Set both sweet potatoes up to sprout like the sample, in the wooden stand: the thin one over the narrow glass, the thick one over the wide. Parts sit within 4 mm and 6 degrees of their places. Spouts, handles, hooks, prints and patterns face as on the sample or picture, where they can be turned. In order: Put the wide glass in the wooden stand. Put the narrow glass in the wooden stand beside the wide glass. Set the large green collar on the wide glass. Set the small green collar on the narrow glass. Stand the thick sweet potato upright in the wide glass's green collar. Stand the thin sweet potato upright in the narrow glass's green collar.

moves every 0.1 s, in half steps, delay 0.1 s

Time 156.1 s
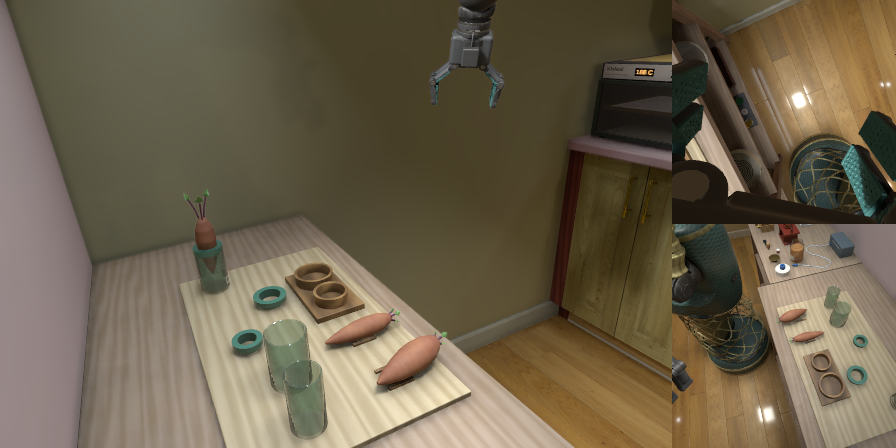C523 R567542505498596526597509477112e613469379

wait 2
R496502497500502500500
R492504497500504502500
R486508496499506504500
R482510496497508506500e503498508
R477514495497510508500e505498511
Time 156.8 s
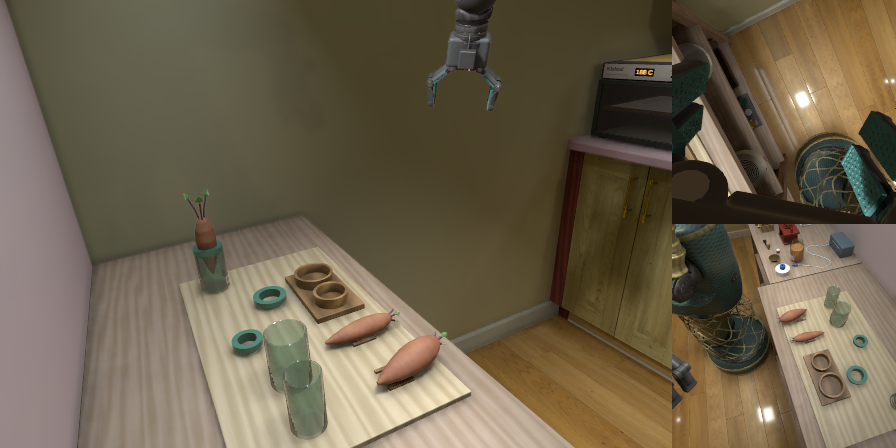C523 R563544504496597525595511472112e612469380

R473518494497512510500e501498510
R467520489496516512500e499498510
R461522487494518513500e499498510
R460526486492520513500e496500512
R456528486492522515500e496500514
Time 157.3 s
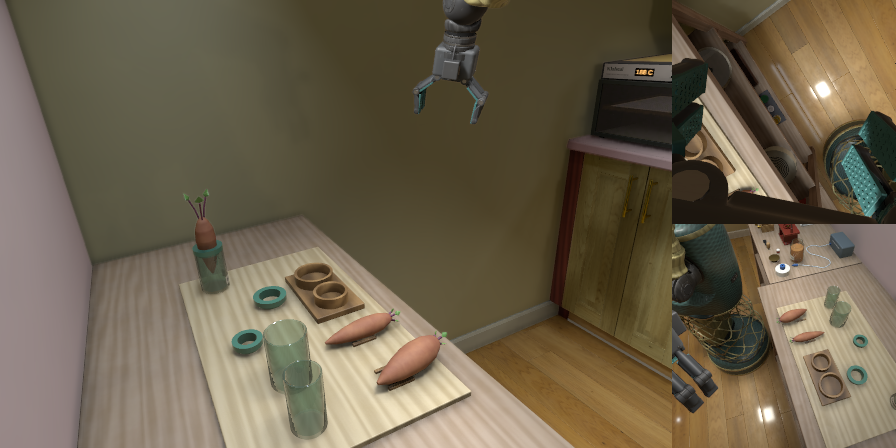C523 R555550502490597522589518458112e611469383

R450530481492526517500e498498514
R449532477490528517500e498498516
R445534474488530516500e498500518
R441536474485532518500e497500520
R440538469483534520500e497498520
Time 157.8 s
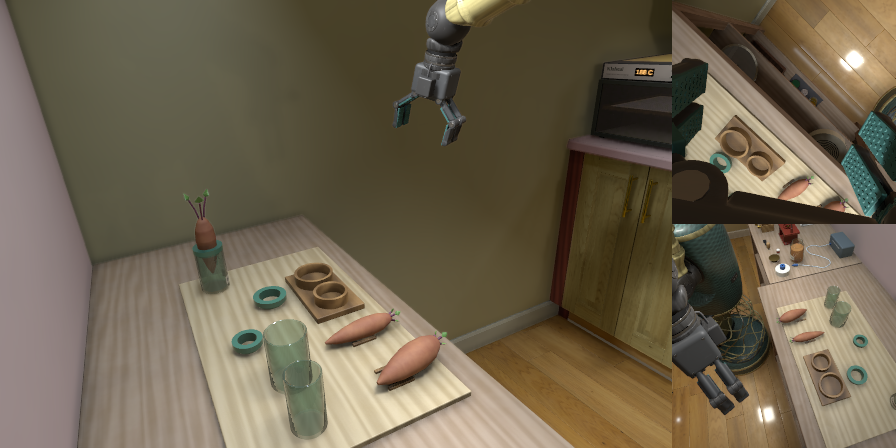C523 R540559496481597516570525433112e609469387

R440536465481536520500e497498522
R439538463479538519500e497500522
R437540461477540517500e497500524
R435540457475544517500e497500524
R436536453473544516500e497498524
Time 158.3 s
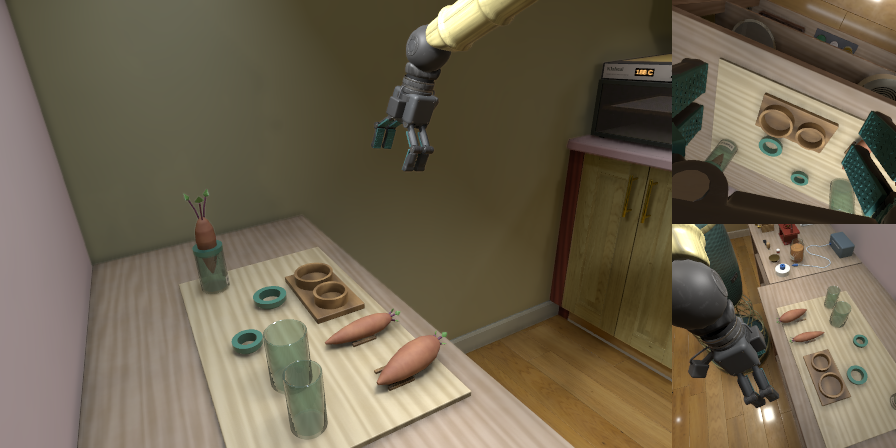C523 R522570485469595506532516407112e607469392

R438536449471546516500e498500526
R441536445469548516500e498500526
R441536443468548516500e498500526
R442532441466548513500e496500528
R444532440462550511500e496502530
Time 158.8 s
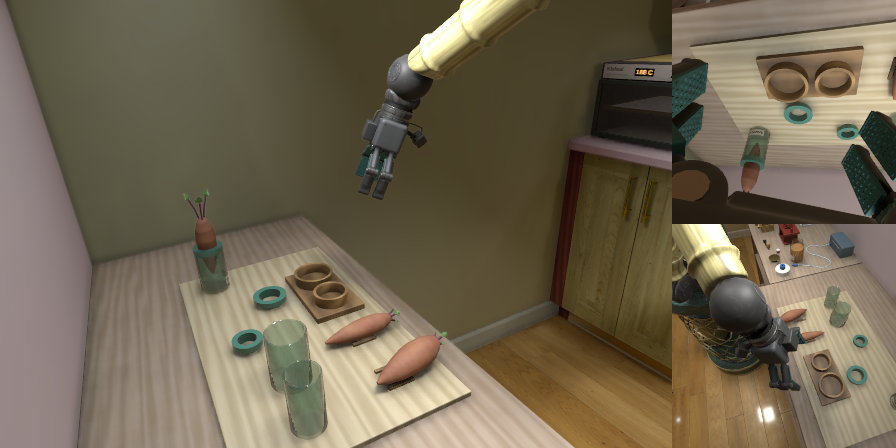C523 R505580470458590495487489401112e605469398

R446532438460550509500e496502530
R450530436461550507500e498502530
R452526437459550506500e498502530
R455524435457550504500e498502530
R459522436455550502500e498502530
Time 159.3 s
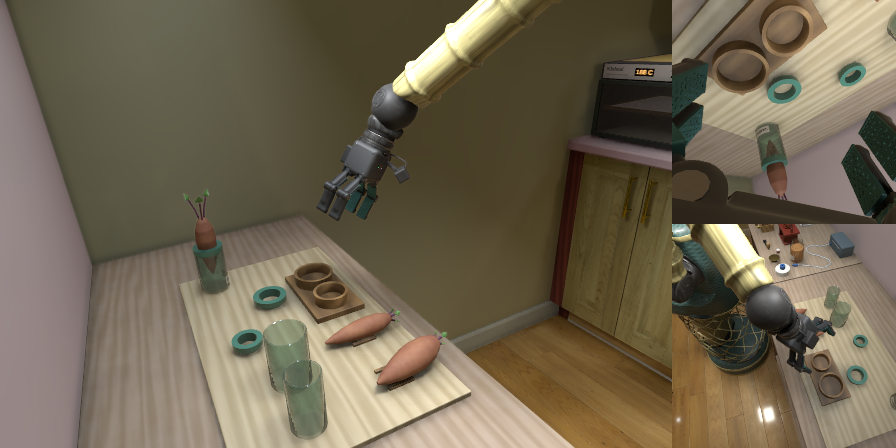C523 R492587453449585484446454429112e603470404

R461520434456550500500e498502530
R465518434456548500500e498502528
R468516437456548498500e498502528
R470516437456546496500e498504528
R474514438456544494500e496504528
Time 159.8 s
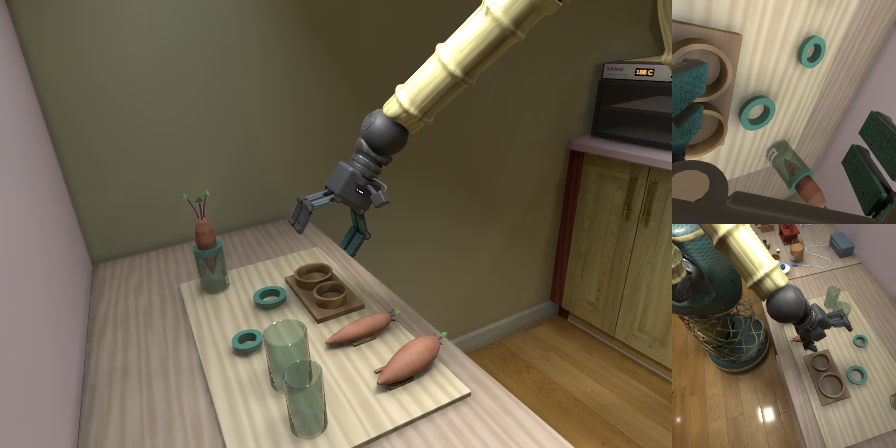C523 R484592438443579477425438477112e602471410

R478512440457544492500e496504528
R480510443457542492500e498504526
R481508445459540492500e496506526
R485506447461538490500e499504524
R487504450463536489500e499504524
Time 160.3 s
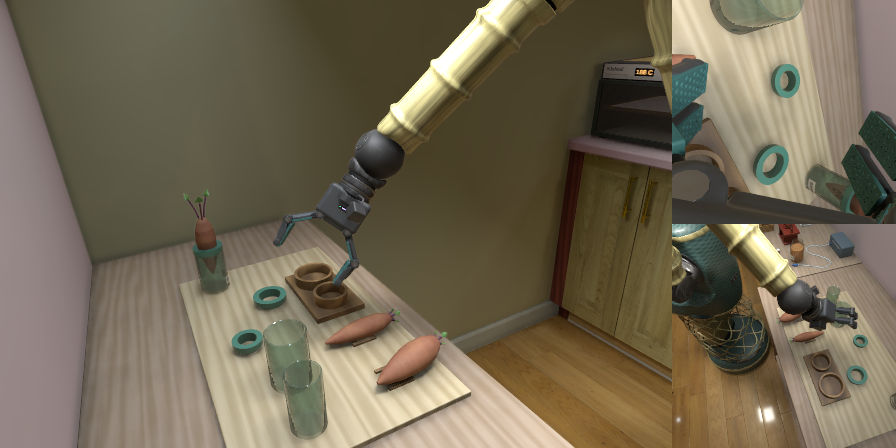C523 R479595422439573470421447531112e600472416

R491504452463534489500e497504522
R492504454465530489500e497504520
R492504456467528489500e497504520
R493504461469528490500e498506518
R495502465471526490500e498504516
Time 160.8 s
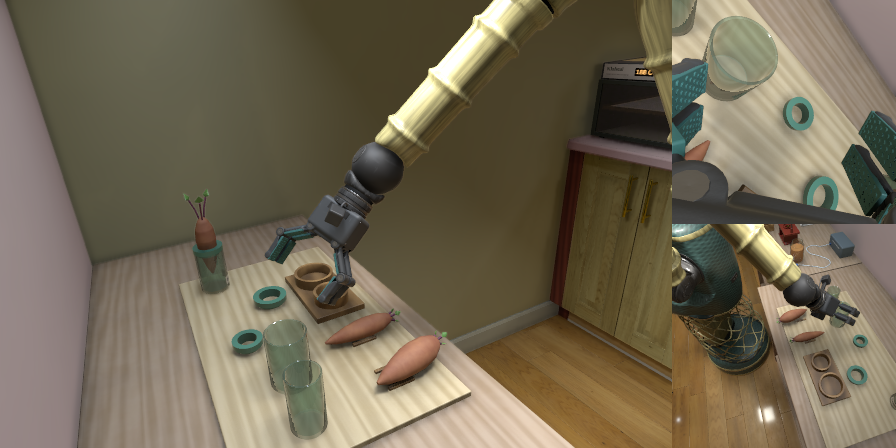C523 R476596410437570466431470566112e600473420

R497500467475522490500e498504516
R498500469477520493500
R500502474479518493500
R499500478481516493500e497502506
R499500480485512494500e499502506
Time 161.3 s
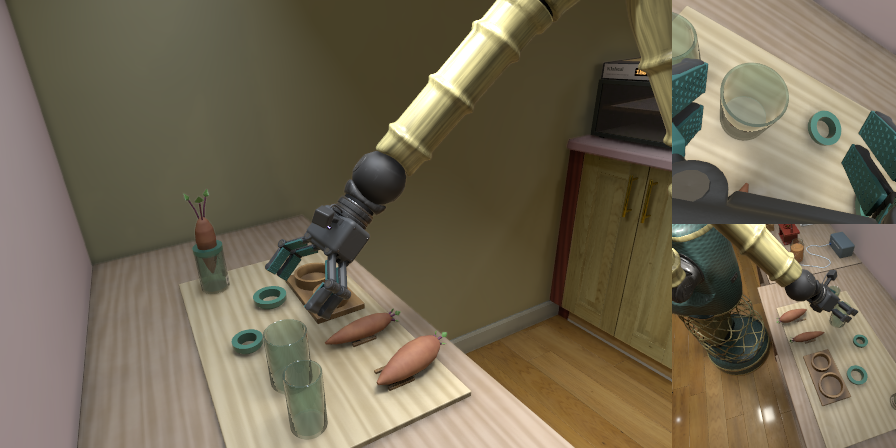C523 R475596402436567463445493583112e599474423

R500500484489510494500e499502508
R501500490491508495500e499502506
R501498492492506497500
R499500494
hold
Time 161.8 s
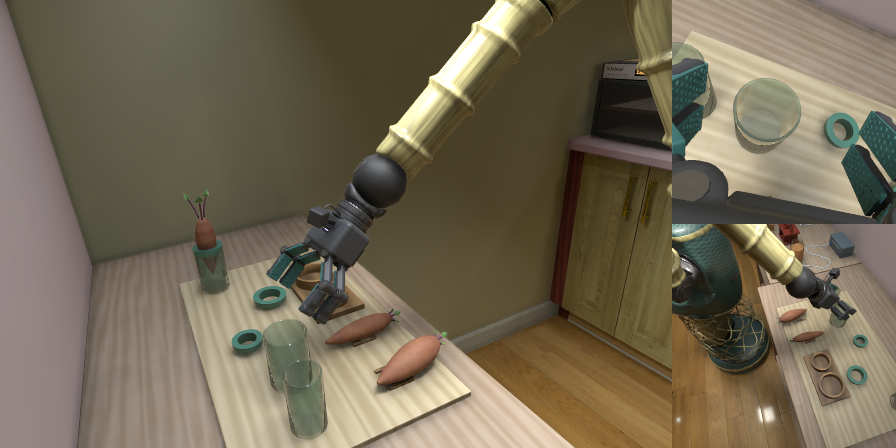C523 R475596400436567463450500586112e599474425

R500500500500500500500
hold
hold
R500498498500500500488
hold
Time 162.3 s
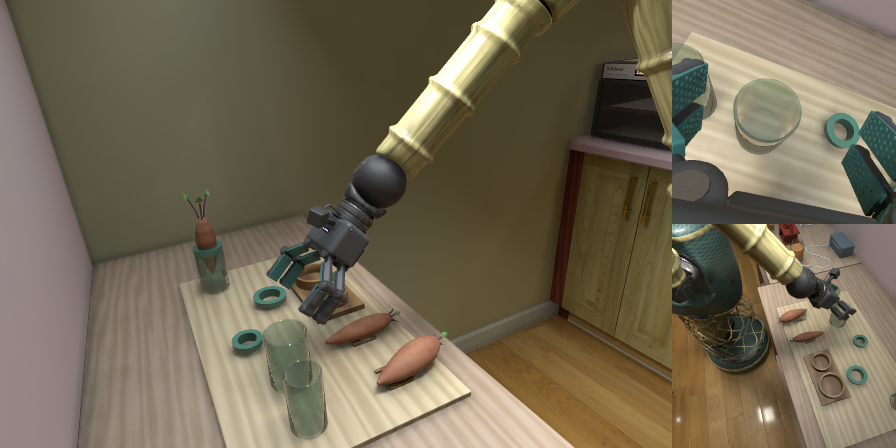C523 R475596400436567463450500586111e599474425

hold
R500500500
R500502500
R499512496
R495524489
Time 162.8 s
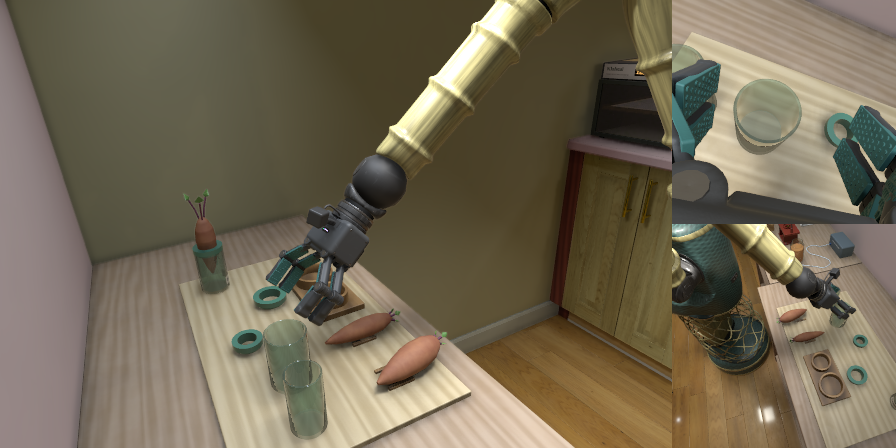C523 R475598399436567462450500586100e598475426

R492542483
R489558480500500498492e451528530
R484562482e445526502
R482558481500500500491
R486546486
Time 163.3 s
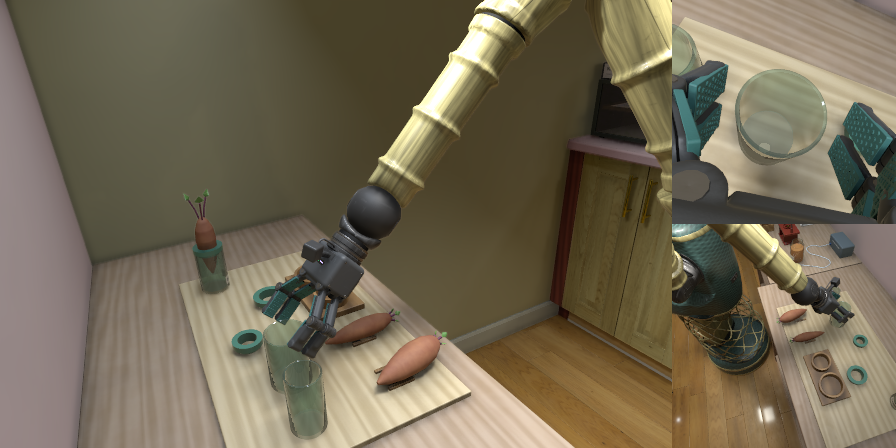C523 R472611395436567462450500586087e586481429

R489532492
R494516497
R498506500
hold
R502500500500500500474
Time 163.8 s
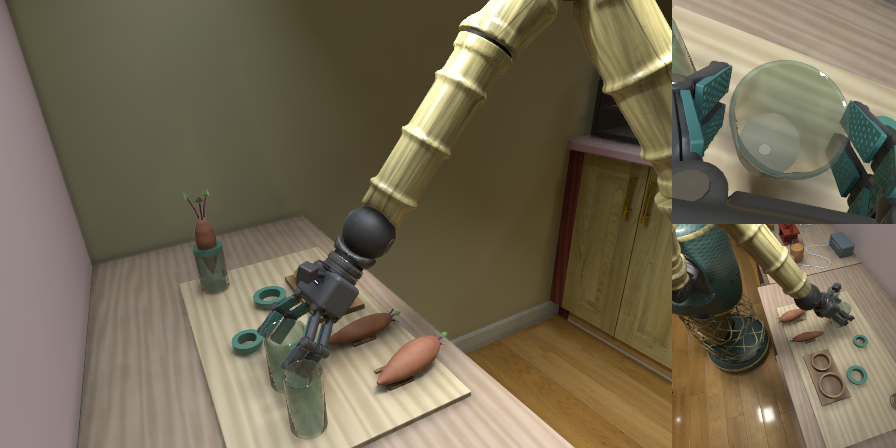C523 R470616394436567463450500586087e581483425

R500500498
hold
hold
R500498500
R500488500
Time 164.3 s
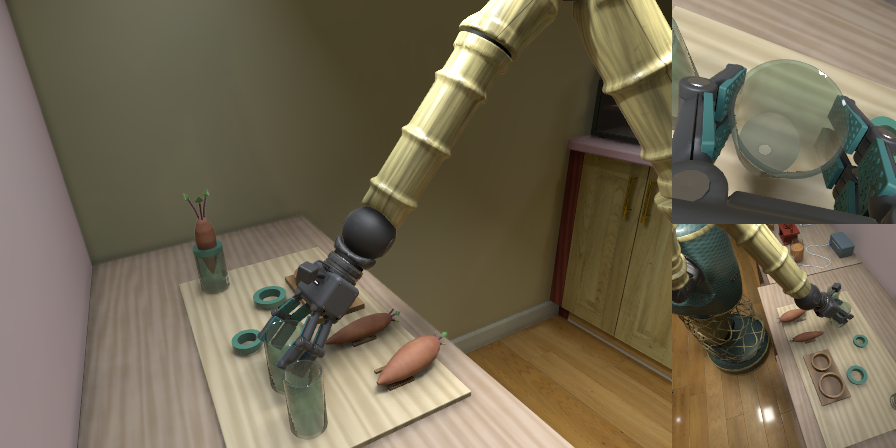C523 R470616394436567463450500586069e581483425

R500476500
R502458500
R502446500
R500448500
R500462500
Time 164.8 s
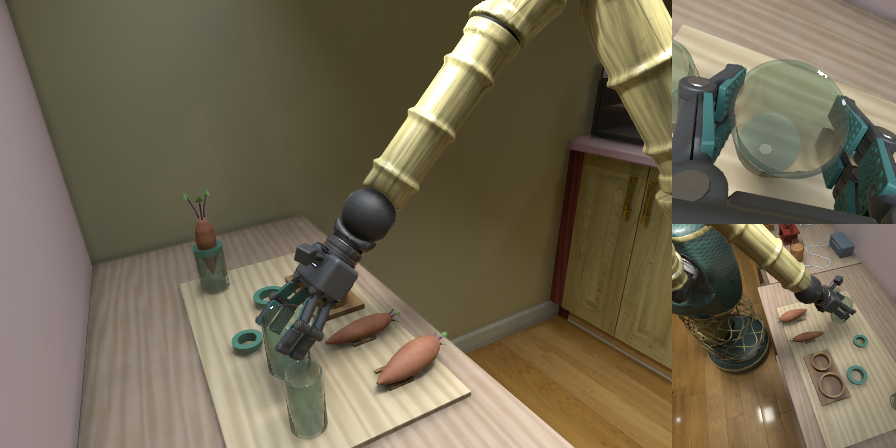C523 R470605394436567463450500586069e589481434

R498480498
R500492498
hold
hold
R501500510
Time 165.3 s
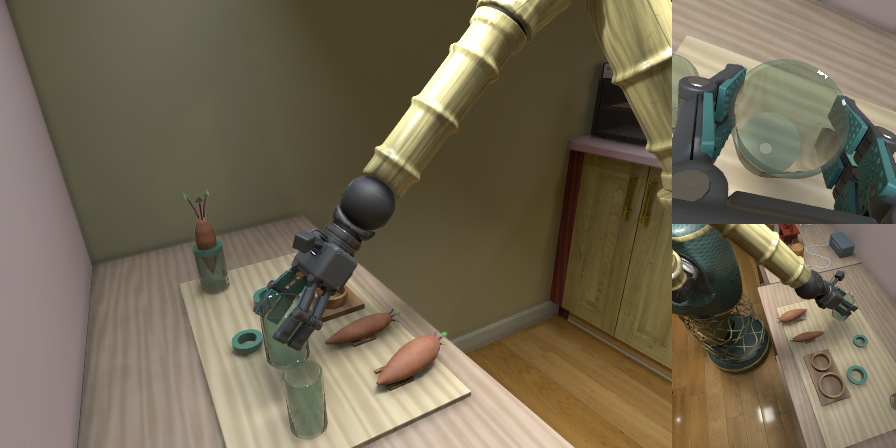C523 R470603394436567462450500586069e591480433

R503500525
R506498545
R507498564
R507498580500502500500e514498512
R507498594502504500500e514498512
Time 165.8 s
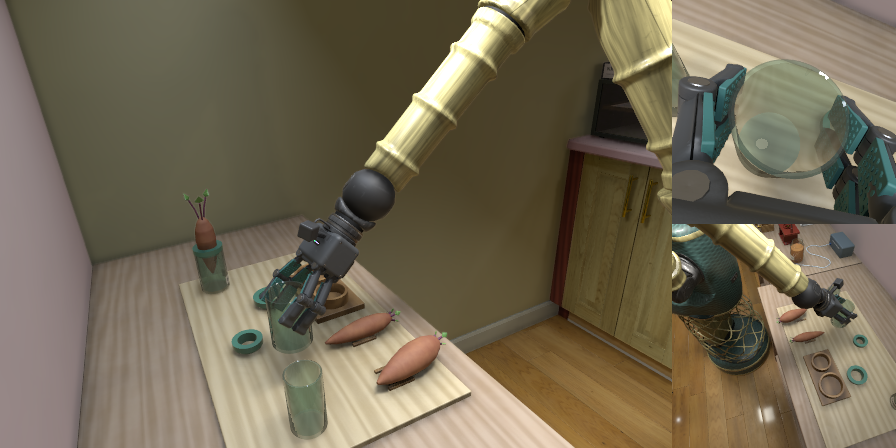C523 R472603408436567462450501587069e594480437

R508498600e512498514
R508496600e510500518
R506496600500504500500e509504519
R508498602e507506519
R508498600502504500500e505506521
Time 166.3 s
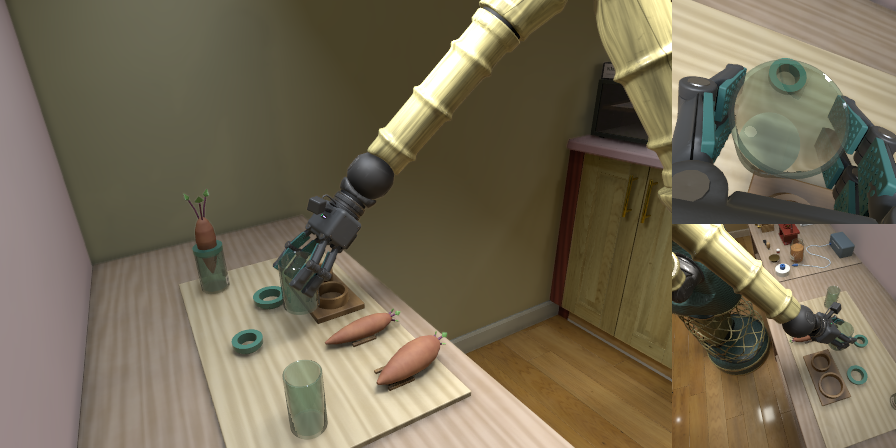C523 R474603435435567464452501588069e597481442

R508498600e503508523
R508498600e501510524
R507498596500502500500e501512524
R506496586500504500500e501510524
R506498572e499510520
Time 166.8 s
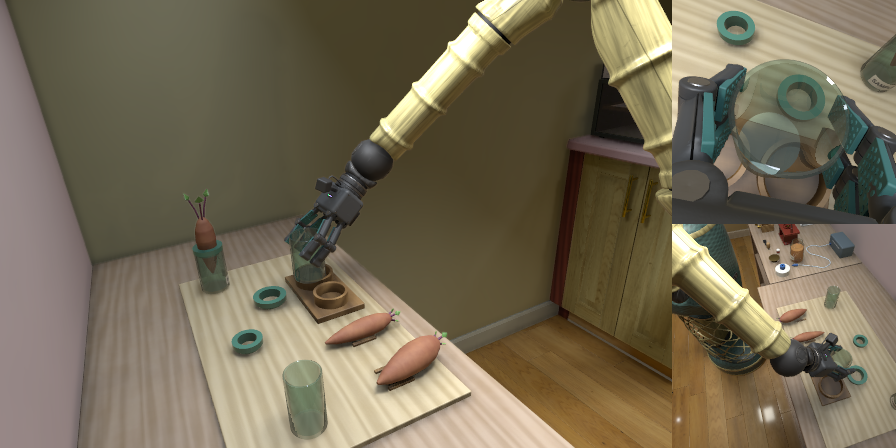C523 R476603461434567466454500589069e597483449

R505496551
R504498531
R500498514
hold
hold
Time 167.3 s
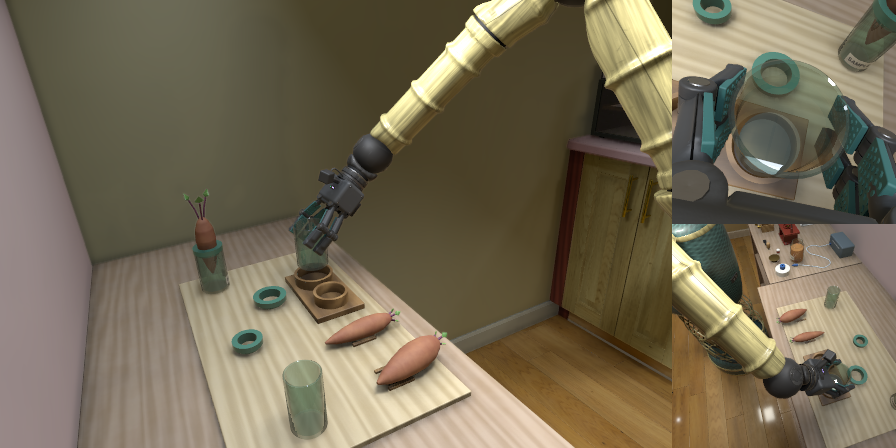C523 R476603469434567466454500589069e597485451

hold
hold
hold
R500498498
R501496496
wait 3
R500508498500502500500
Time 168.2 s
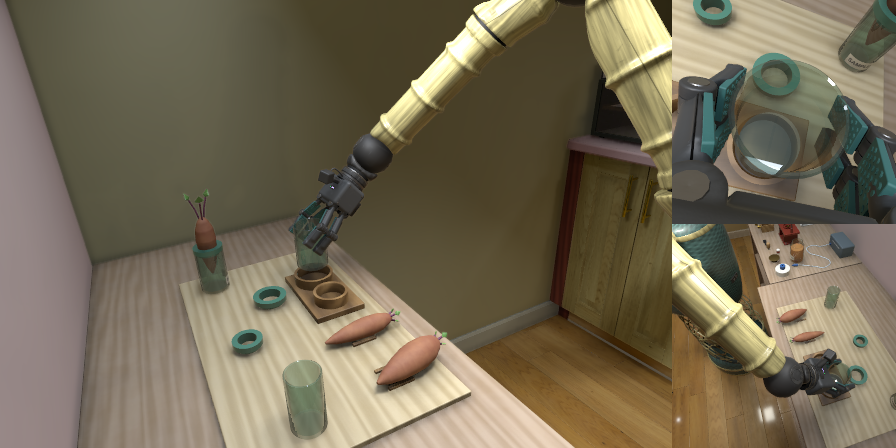C523 R476602469434567466454500589069e597484451

R502516498
R500524498
R500528498
R500530498
R500528498
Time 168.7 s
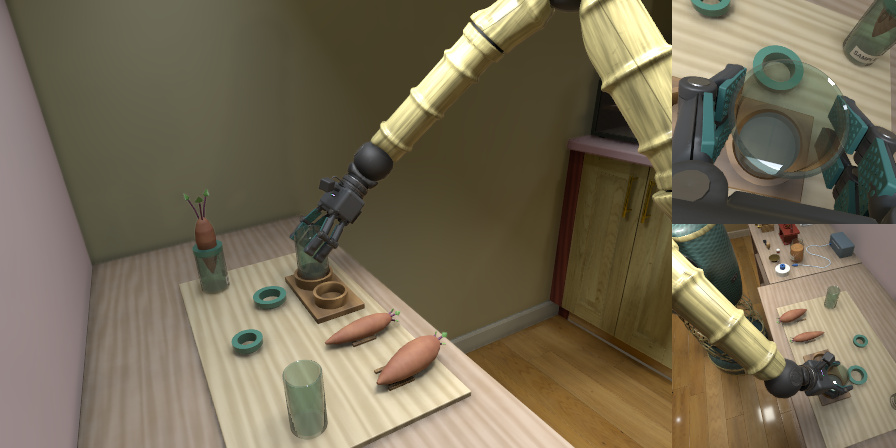C523 R476608468434567467455500589069e596487456

R502522500
R500516500500502500520
R500506498
R500502498500500500500
hold
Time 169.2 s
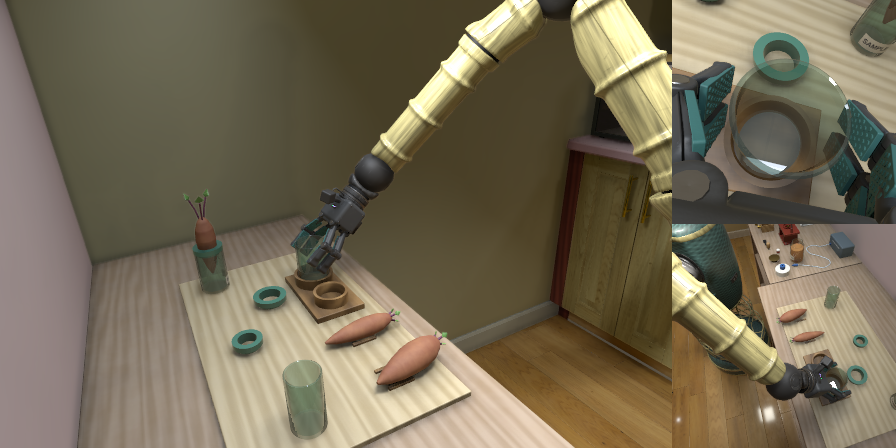C523 R476613468434567467456500590089e595489459

hold
hold
hold
R506488501
R512474504
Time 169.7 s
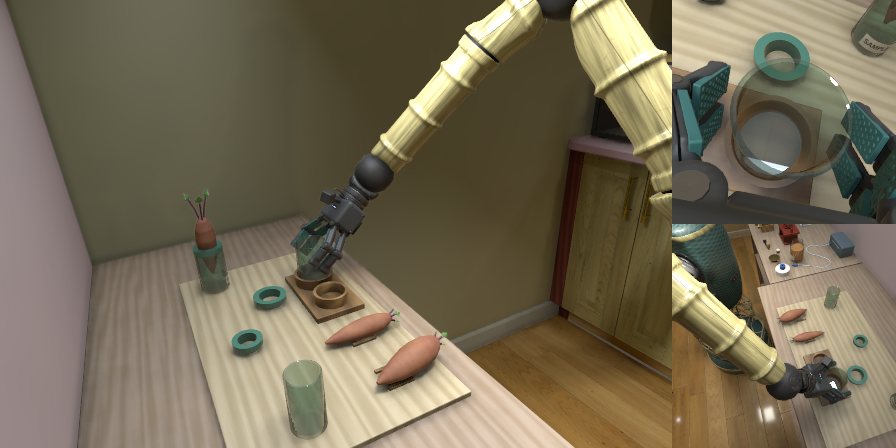C523 R477612469434567467456500590089e596489458

R521456507
R527442508500498500500
R527436498500494500500e527466453
R521438481500488498500e519468450
R511444453502480498500e513472451
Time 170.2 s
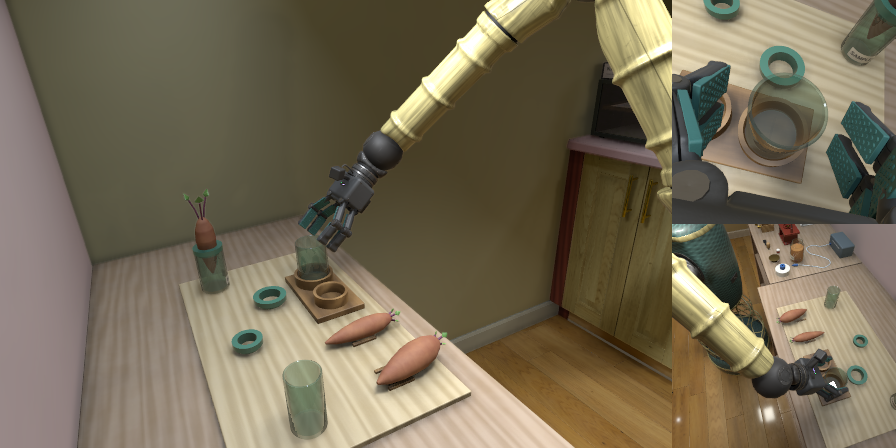C523 R483598468435567464452500588089e603481449

R505448432500476500500e508478455
R504452416500472500500e506480456
R501456407500472498500
R502466401500476498500
R502478397500480500500
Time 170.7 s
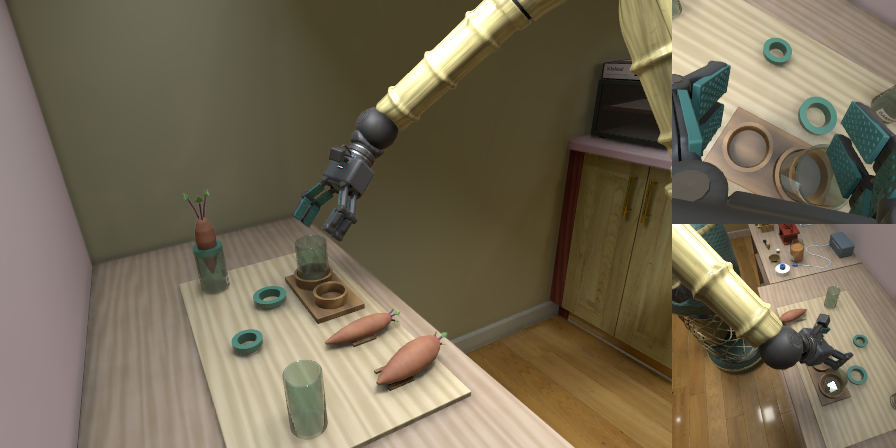C523 R484585444447568450432500573089e605476437

R503492395500482500500
R502500397500486500497
R503510395500490498500
R502516397500492500500e491494462
R502522397500496500500
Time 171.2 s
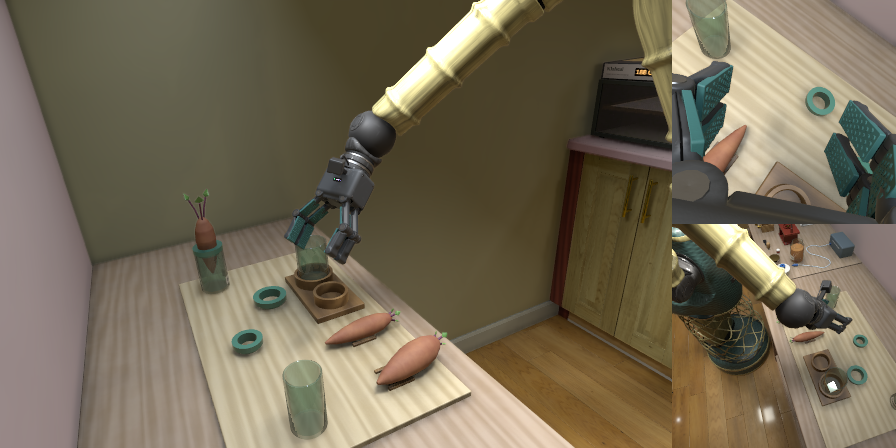C523 R484587416452569445425499566086e604473427

R500524399500502500500
R502526401500506500500
R504526402500508498500
R502526401500512498500e491496464
R501524403500514500500e492498469
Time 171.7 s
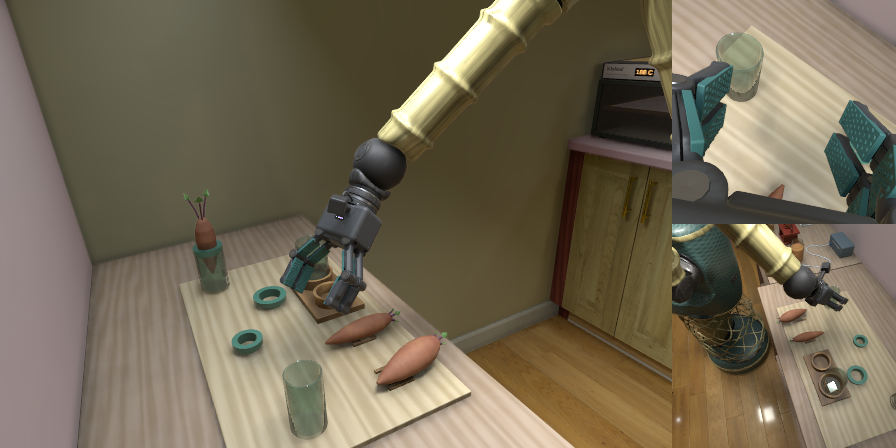C523 R485594392450570449429500570086e602472417

R502522415500514500500e493500477
R501516434498512500500e494502485
R501512452498510500500e495500493
R500506468500506500500
R502502484
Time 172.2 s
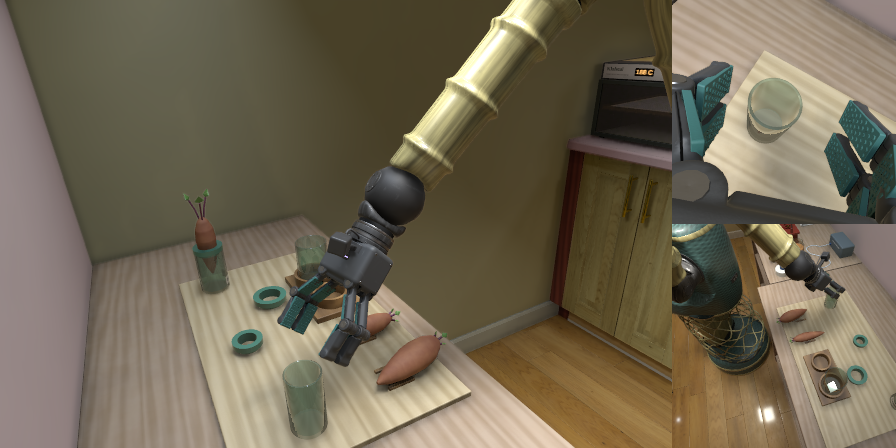C523 R485598375445570455437500577086e600472412

hold
hold
hold
hold
hold
R496512497
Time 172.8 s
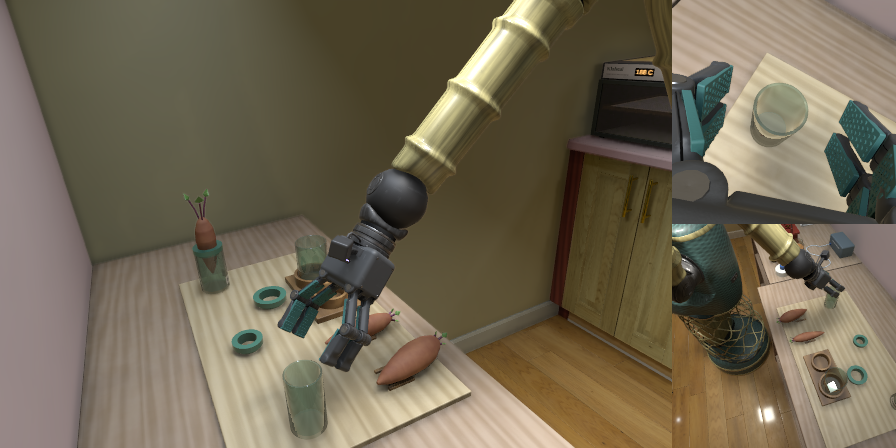C523 R485598375445570454436500577086e600472412

R493524495500500500496
R485542492
R483552490498502500492e446528537
R484554488
R486548486500500500496
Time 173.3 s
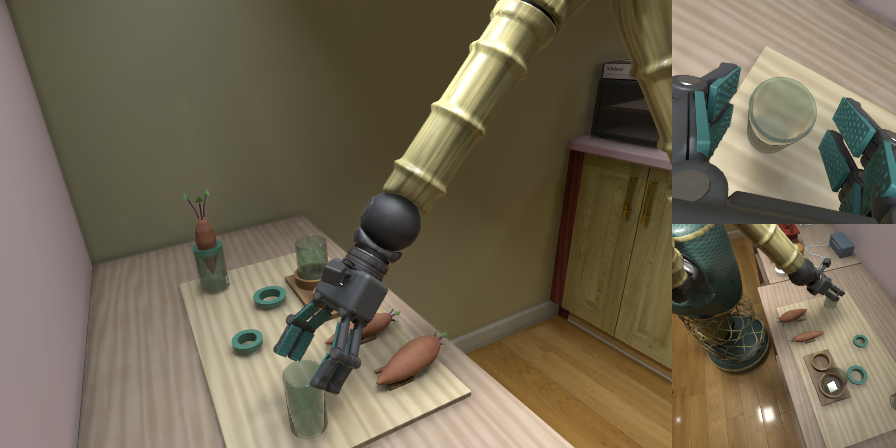C523 R481609373445570454437501578076e589478419

R488538488
R491528491
R495514495
hold
hold
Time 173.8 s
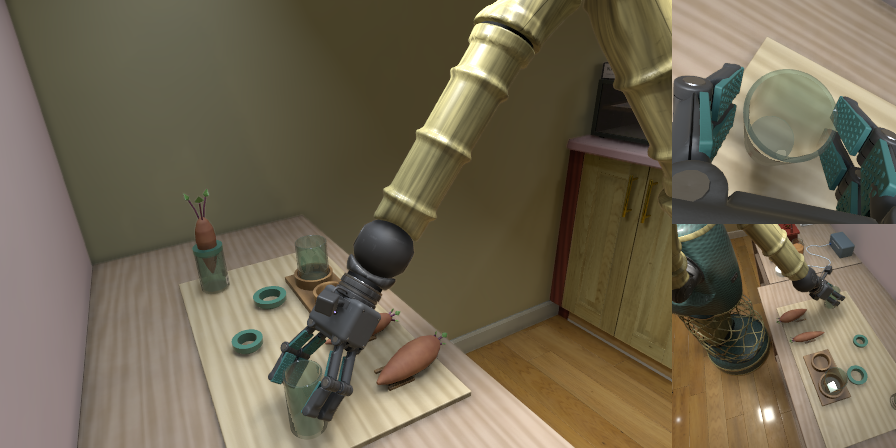C523 R479615371445570454437501577073e583480416

R500500500500500502474
R500500500
R500500498500500500500
hold
R500498500
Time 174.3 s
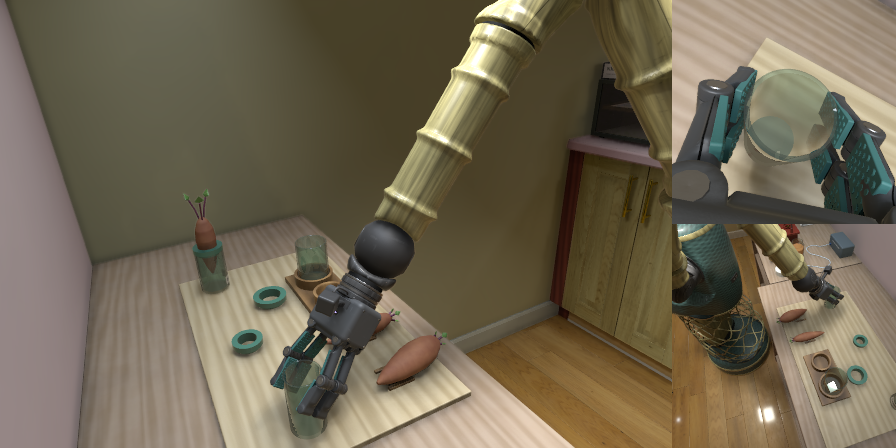C523 R479615371444569454437500578054e583480415

R500488500
R500474500
R502456500
R502446500
R500452500
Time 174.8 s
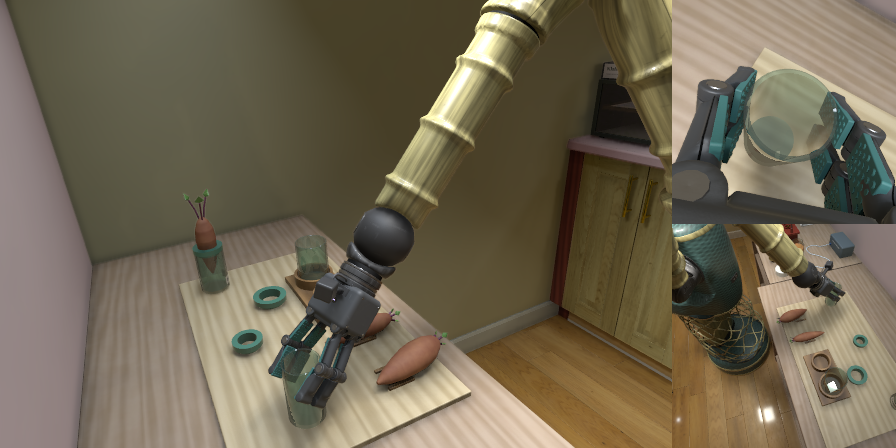C523 R479606371444569454437500578054e588478421

R500466498
R500484498
hold
hold
hold
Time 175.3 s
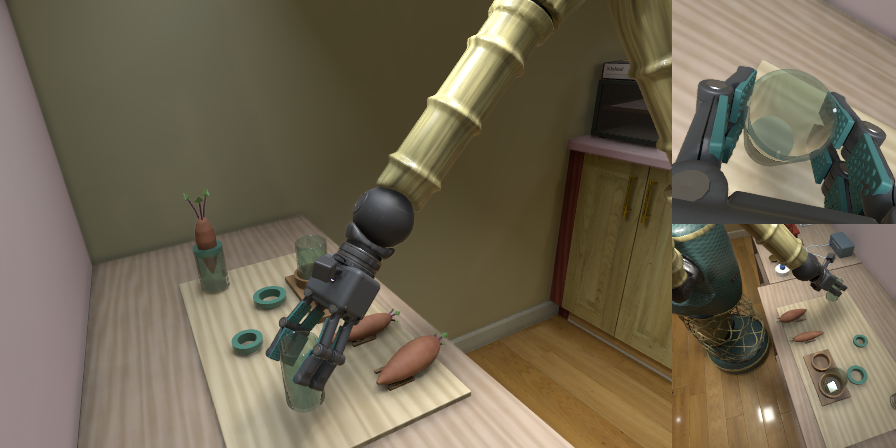C523 R479603371444569454437500578054e592476420

R501498508500504500500
R503498521500508500500
R504498541500512500500
R504500557500518500500
R506498574500526500500e525490506
